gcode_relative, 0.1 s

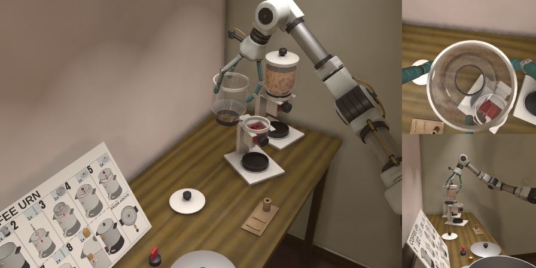R 547 -752 348, 37 -14 -92, -73 -65 -20, 119, tips 0 -63 199, 60 35 200, -56 33 200. Base. Camera 513 465 986, 9 -82 -56, -99 -11 -1

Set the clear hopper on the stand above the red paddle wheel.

G91 G1 X-16.6 Y-7.9 Z2.8 A-0.1 B-0.1 C-0.8 S103.9
